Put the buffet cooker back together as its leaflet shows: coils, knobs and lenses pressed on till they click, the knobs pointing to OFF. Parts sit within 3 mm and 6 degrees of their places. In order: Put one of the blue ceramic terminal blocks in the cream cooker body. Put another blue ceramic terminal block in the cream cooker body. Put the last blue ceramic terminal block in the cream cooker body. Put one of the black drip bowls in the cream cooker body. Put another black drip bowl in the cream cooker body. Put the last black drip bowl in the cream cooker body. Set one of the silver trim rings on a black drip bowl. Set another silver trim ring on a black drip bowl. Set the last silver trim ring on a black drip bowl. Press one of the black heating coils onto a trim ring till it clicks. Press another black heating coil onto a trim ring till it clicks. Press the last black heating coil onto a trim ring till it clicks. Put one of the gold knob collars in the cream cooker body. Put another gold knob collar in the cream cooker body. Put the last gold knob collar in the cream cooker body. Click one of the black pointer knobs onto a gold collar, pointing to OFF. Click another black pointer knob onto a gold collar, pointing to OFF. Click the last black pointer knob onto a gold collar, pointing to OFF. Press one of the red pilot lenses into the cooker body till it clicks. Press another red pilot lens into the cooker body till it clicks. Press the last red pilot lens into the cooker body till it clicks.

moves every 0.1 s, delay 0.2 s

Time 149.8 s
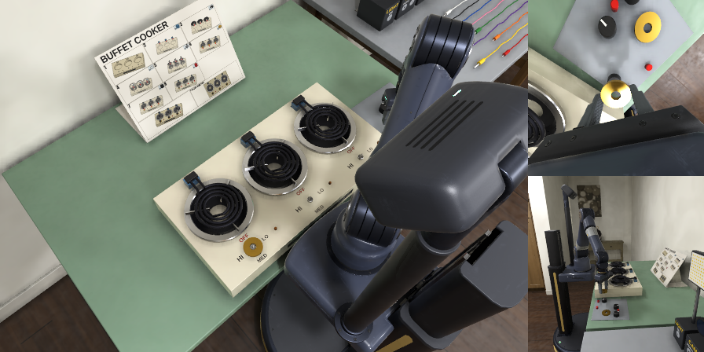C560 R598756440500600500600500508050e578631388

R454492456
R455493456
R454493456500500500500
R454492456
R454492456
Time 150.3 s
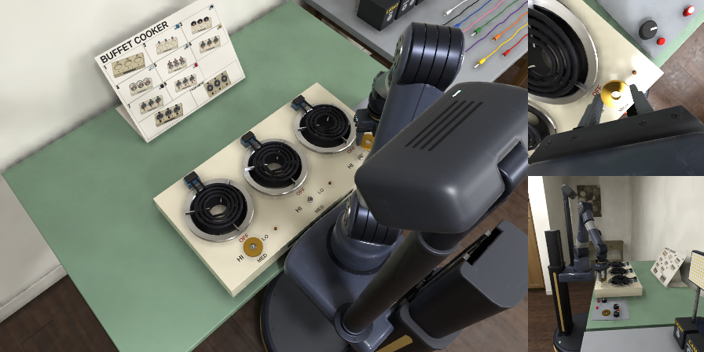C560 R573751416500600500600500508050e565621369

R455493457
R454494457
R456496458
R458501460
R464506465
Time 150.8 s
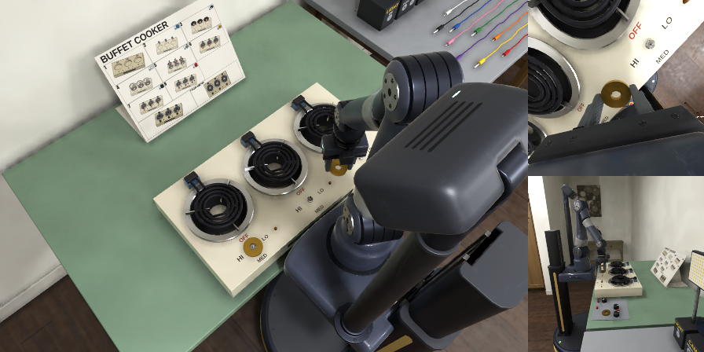C560 R551748395501600501600499508050e560617351

R474513475
R484519485
R492517494499500500500
R497512499
R500507501
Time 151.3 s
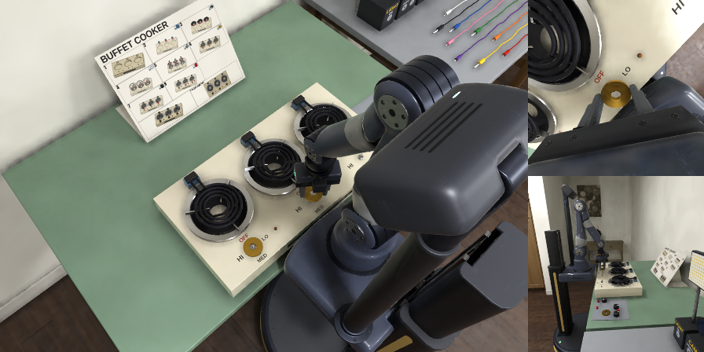C560 R534753379500600500600500509050e556618350

R500503501
hold
R500500500
hold
hold
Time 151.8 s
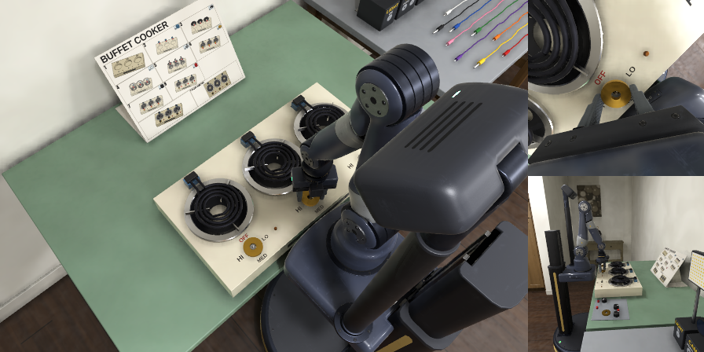C560 R533756379500600500600500509050e551619356

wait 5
R501500501
hold
hold
hold
R501501500
R501503501500500501500
R501504501
R501505501500500501500
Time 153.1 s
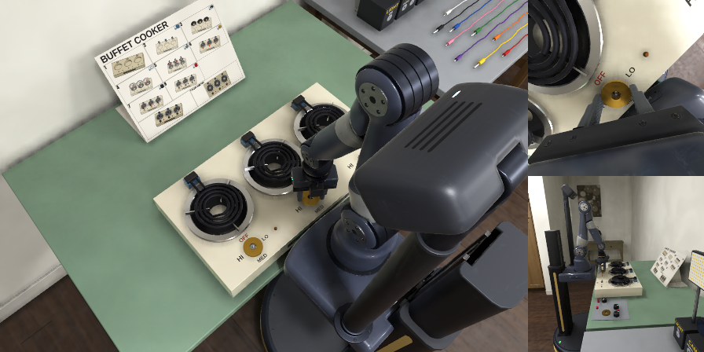C560 R534756379500600500600500509050e551619356

R501505500
R501505500
R500499501
hold
R501498500
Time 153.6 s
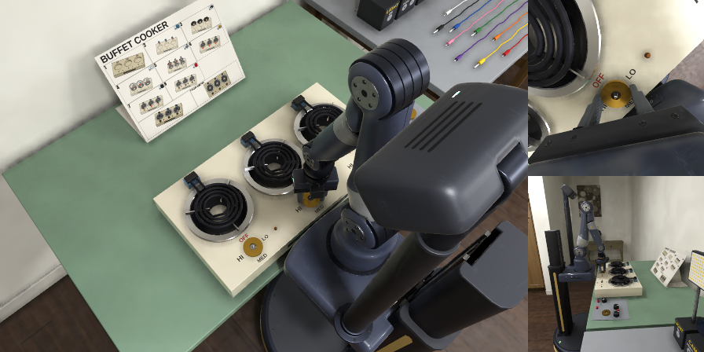C560 R534759379499600500600501509050e549620360

hold
hold
hold
R500497500
R500495500
hold
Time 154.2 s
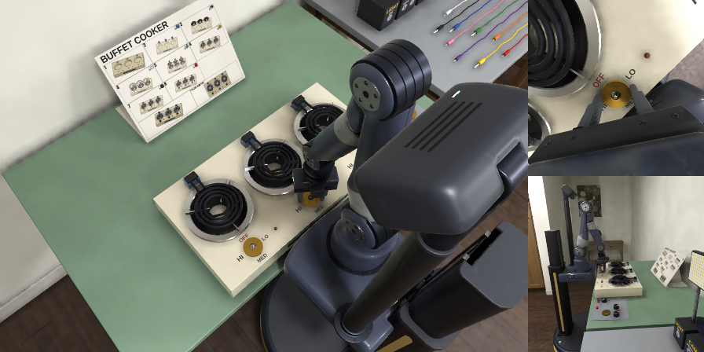C560 R534758379499600500600501509050e550619359

hold
hold
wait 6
R500501500501500500500
R500503500
R500505500
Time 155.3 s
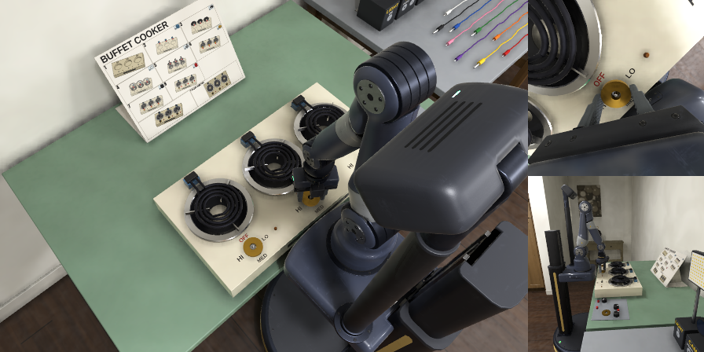C560 R534757379499600500600501509050e551619357

R500506500
R501505500
R501504500
hold
hold
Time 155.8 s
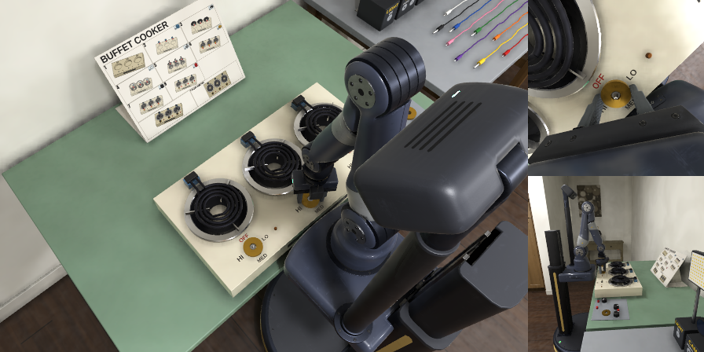C560 R534760379499600501600501509050e547620361

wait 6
R500500500500500500514
R500500500500500500512
hold
hold
hold
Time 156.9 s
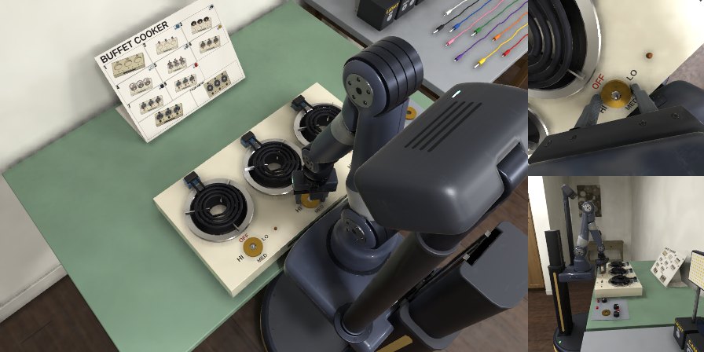C560 R534760379499600501600501509062e547620361

hold
R501493501
R503485503499500500500
R511478510
R520475520500500500504
R531481531500500500500
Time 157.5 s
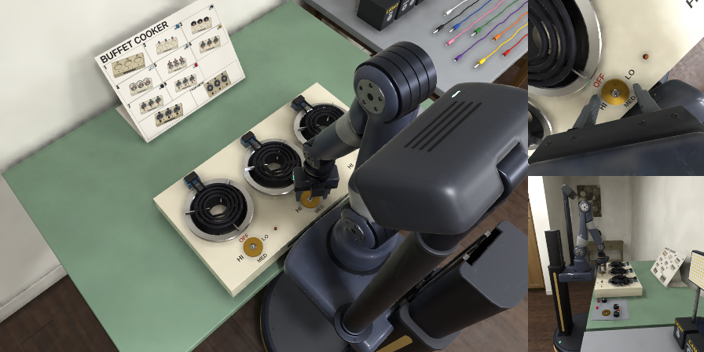C560 R535756380499600500600501509062e551619357

R541489541
R547498547
R549503548
R549506548
R549507548
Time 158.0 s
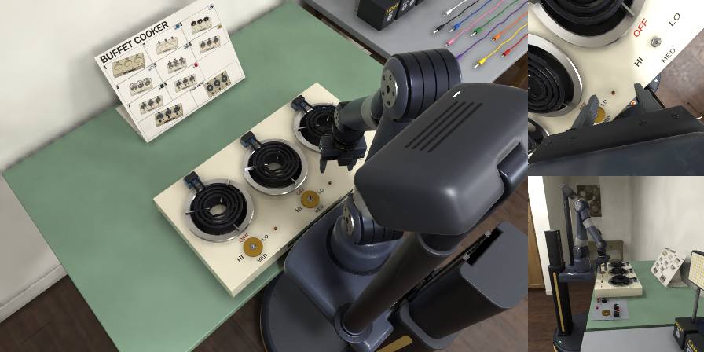C560 R554749400498600500600502509066e560618355

R548507548
R548507548
R548507547
R549507548
R549507548
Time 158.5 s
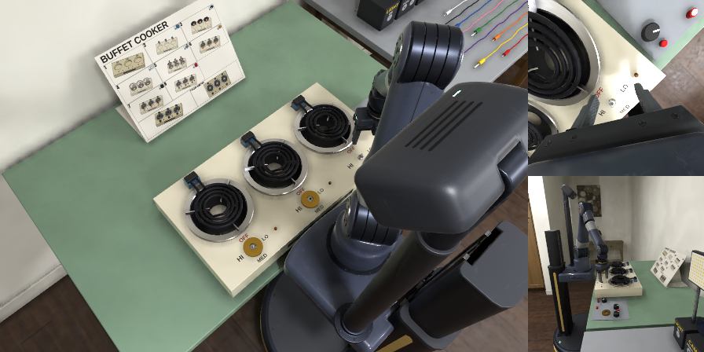C560 R580752425499600500600501509066e569624376

R547508547
R547508547
R548509548
R546513546
R541517541
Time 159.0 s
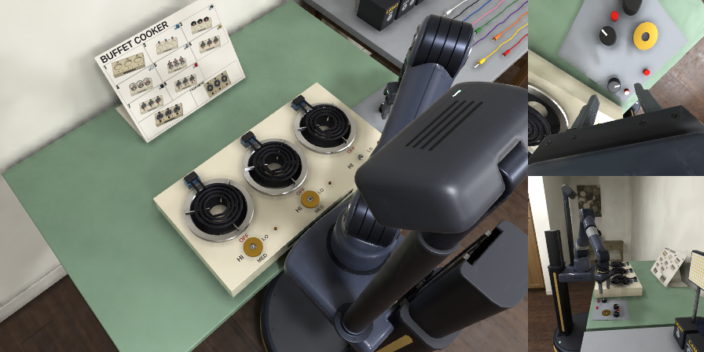C560 R606756451499600500600501509066e583636394

R531522531
R521525521
R510522510
R503515503
R499507500
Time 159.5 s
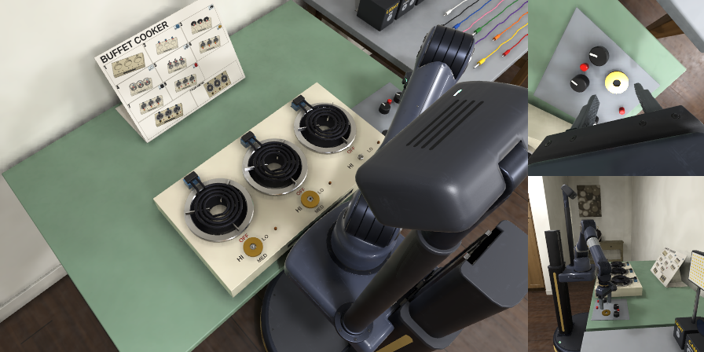C560 R624766468499600500600501509066e594654409

R499503499
R499500499
hold
hold
hold
hold
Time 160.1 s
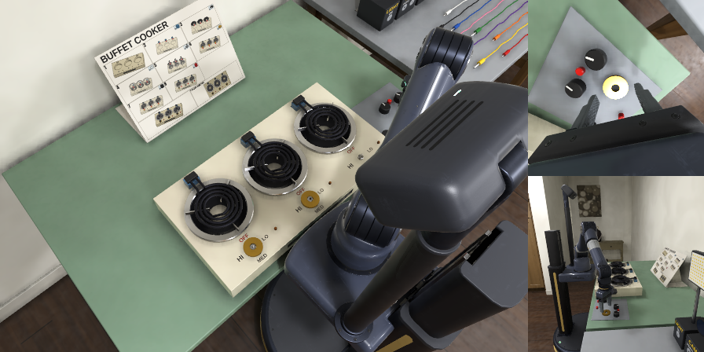C560 R624769469499600500600501509066e595657410

hold
hold
R499499499
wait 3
R499503499
R499508499
R499514499
R499516499500500499500
R500514499
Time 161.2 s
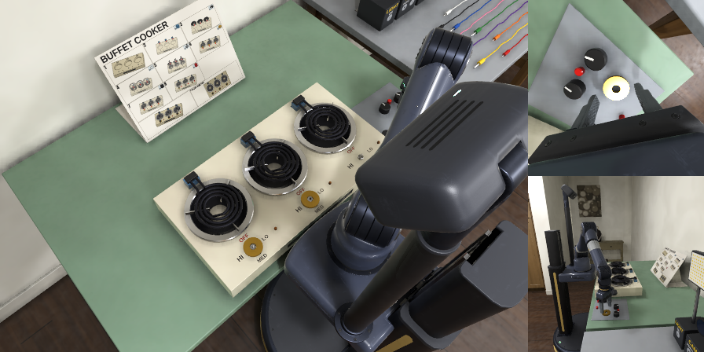C560 R624772468499600500600501509066e595658411

R500509499
hold
hold
R499499499500500500476
hold
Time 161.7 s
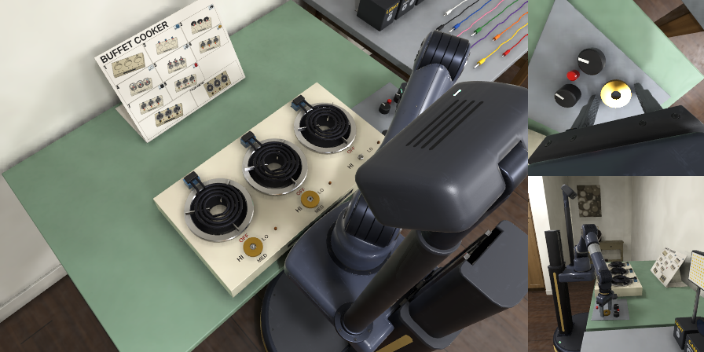C560 R624777468500600500600500509066e596661413

hold
hold
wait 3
R500500500500500500490
hold
hold
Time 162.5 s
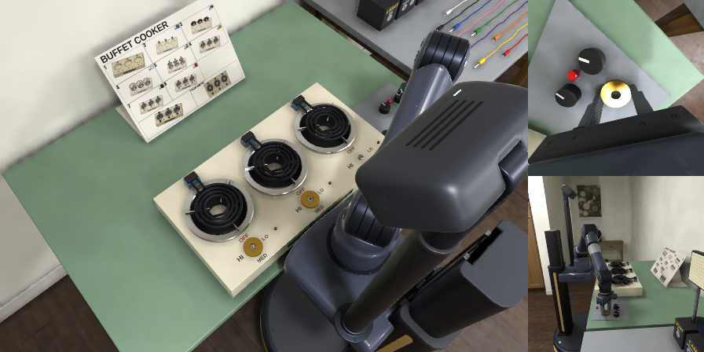C560 R624777468500600500600500509050e596661413

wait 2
R499493499
R498485498
R491476490
R482471480
R471470469
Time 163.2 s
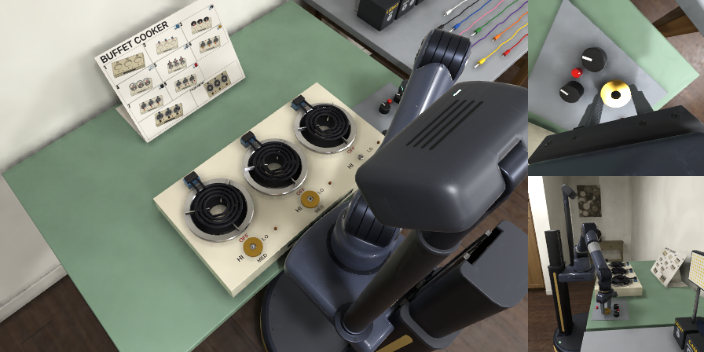C560 R622772467500600500600500509050e595657410

R463473460
R459478455
R456481453
R456483453
R457484453
